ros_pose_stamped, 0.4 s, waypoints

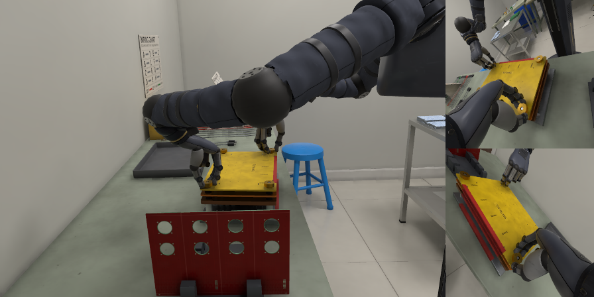R 441 -27 108, 1 0 -100, 67 74 0, 16, tips 15 29 124, 24 60 125, 5 61 125, -10 40 62, -21 40 56. L 484 287 109, 0 0 -100, 38 92 -1, 16, tips 15 -31 124, 24 -62 126, 6 -61 125, -9 -40 61, -20 -40 55. Base. Camera 17 994 448, 49 -82 -29, -87 -49 -5
right_pose: {position: {x: 0.4411, y: -0.0268, z: 0.1084}, orientation: {x: 0.362, y: 0.932, z: 0.001, w: 0.003}}
right_gripper: {position: 0.0163}
right_thumb: {thumb_x: 0.0149, thumb_y: 0.0290, thumb_z: 0.1240}
right_index: {index_x: 0.0238, index_y: 0.0597, index_z: 0.1250}
right_middle: {middle_x: 0.0051, middle_y: 0.0608, middle_z: 0.1250}
right_ring: {ring_x: -0.0097, ring_y: 0.0401, ring_z: 0.0617}
right_little: {little_x: -0.0208, little_y: 0.0396, little_z: 0.0558}
left_pose: {position: {x: 0.4843, y: 0.2869, z: 0.1088}, orientation: {x: -0.195, y: -0.981, z: 0.003, w: 0.002}}
left_gripper: {position: 0.0158}
left_thumb: {thumb_x: 0.0153, thumb_y: -0.0306, thumb_z: 0.1239}
left_index: {index_x: 0.0242, index_y: -0.0620, index_z: 0.1259}
left_middle: {middle_x: 0.0056, middle_y: -0.0608, middle_z: 0.1247}
left_ring: {ring_x: -0.0094, ring_y: -0.0403, ring_z: 0.0610}
left_little: {little_x: -0.0205, little_y: -0.0401, little_z: 0.0548}
base: {forward: 0.0000, left: 0.0000, turn_left: 0.000}

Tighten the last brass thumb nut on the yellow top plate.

right_pose: {position: {x: 0.4416, y: -0.0271, z: 0.1086}, orientation: {x: 0.414, y: 0.910, z: 0.000, w: 0.003}}
right_gripper: {position: 0.0009}
right_thumb: {thumb_x: 0.0170, thumb_y: 0.0507, thumb_z: 0.1168}
right_index: {index_x: 0.0218, index_y: 0.0492, index_z: 0.1209}
right_middle: {middle_x: 0.0056, middle_y: 0.0502, middle_z: 0.1201}
right_ring: {ring_x: -0.0097, ring_y: 0.0405, ring_z: 0.0583}
right_little: {little_x: -0.0211, little_y: 0.0401, little_z: 0.0534}
left_pose: {position: {x: 0.4845, y: 0.2869, z: 0.1088}, orientation: {x: -0.250, y: -0.968, z: 0.003, w: 0.002}}
left_gripper: {position: 0.0013}
left_thumb: {thumb_x: 0.0173, thumb_y: -0.0527, thumb_z: 0.1158}
left_index: {index_x: 0.0215, index_y: -0.0485, index_z: 0.1209}
left_middle: {middle_x: 0.0058, middle_y: -0.0511, middle_z: 0.1203}
left_ring: {ring_x: -0.0100, ring_y: -0.0403, ring_z: 0.0583}
left_little: {little_x: -0.0206, little_y: -0.0398, little_z: 0.0531}
